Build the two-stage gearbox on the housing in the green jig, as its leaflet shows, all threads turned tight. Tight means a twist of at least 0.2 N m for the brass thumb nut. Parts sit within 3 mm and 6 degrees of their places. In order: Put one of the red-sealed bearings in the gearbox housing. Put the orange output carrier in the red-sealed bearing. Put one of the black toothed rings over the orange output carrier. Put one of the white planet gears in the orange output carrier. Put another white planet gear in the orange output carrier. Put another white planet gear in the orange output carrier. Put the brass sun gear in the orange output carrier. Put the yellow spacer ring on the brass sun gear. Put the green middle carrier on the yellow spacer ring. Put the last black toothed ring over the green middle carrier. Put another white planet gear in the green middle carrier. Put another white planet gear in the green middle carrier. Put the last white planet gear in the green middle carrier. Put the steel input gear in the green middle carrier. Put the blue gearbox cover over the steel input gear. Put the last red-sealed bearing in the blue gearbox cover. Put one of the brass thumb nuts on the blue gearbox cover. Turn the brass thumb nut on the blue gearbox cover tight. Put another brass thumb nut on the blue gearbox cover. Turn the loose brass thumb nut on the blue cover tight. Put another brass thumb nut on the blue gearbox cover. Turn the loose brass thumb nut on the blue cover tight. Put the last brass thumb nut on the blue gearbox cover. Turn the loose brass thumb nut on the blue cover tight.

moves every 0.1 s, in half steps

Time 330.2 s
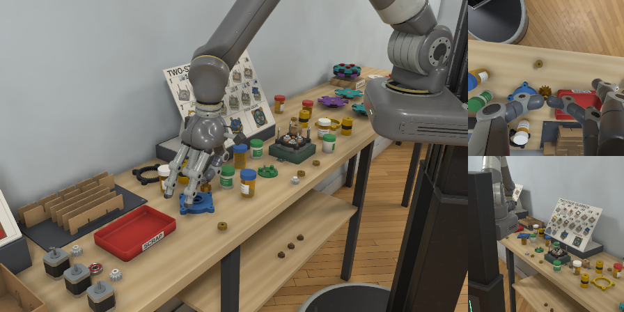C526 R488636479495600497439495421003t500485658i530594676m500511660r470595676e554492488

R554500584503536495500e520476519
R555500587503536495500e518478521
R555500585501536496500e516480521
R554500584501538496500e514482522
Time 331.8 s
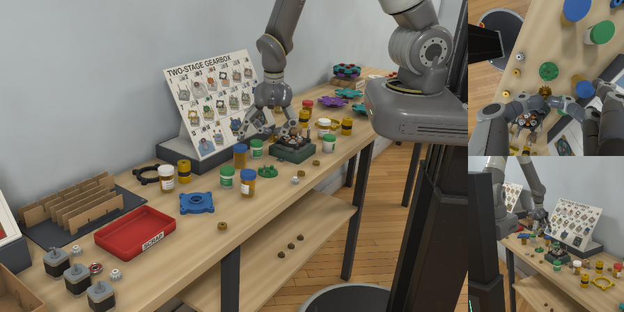C526 R536636555504600507403502524003t500485658i530594676m500511660r470595676e563480512

R552500584506538499500e494504532
R555500585508536499500
R555502585506536499500
R554508584506536501500
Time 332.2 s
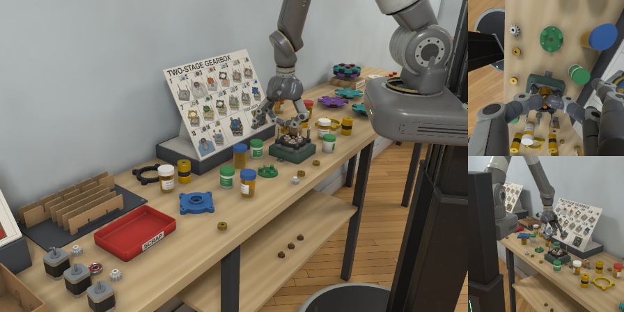C526 R548636574506599509414501551003t500485658i530594676m500511660r470595676e562481521

R549520578506534501500
R543532567506530501500
R530540549504520501500
R515542526504510499500
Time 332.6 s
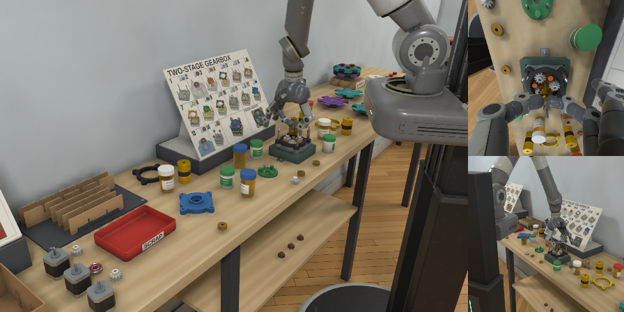C526 R556644587508599511425499567003t500485658i530594676m500511660r470595676e558487534

R507532507502504500500
R502514500
hold
hold
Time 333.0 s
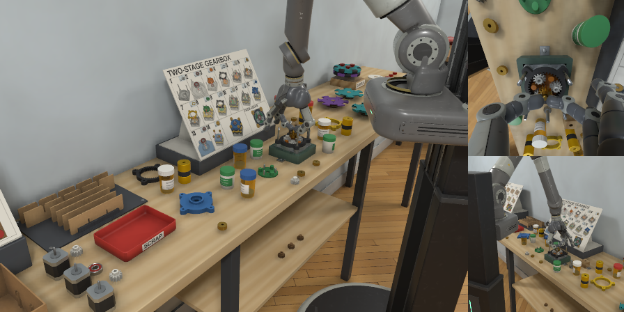C526 R556647588508599512426498567003t500485658i530594676m500511660r470595676e556489538

hold
hold
hold
hold
R500502500
